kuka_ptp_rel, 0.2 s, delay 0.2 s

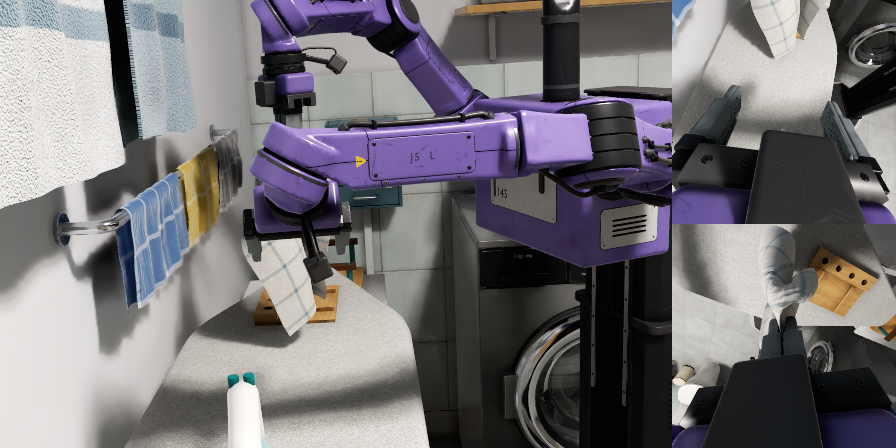R joints 146 3 45 68 9 -107 60, 520 -39 444, 0 0 -100, 22 -98 0, 6. L joints 111 39 65 53 19 -114 -55, 593 215 366, -20 -76 -62, -97 26 0, 94. Torso joints 734. Base. Camera 852 1120 612, -32 -92 -23, -94 34 -7

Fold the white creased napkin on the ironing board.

R: PTP_REL {A1 -0.57, A2 0.87, A3 1.50, A4 0.40, A5 -1.23, A6 -0.55, A7 -5.37}
R: GRIP(6.5)
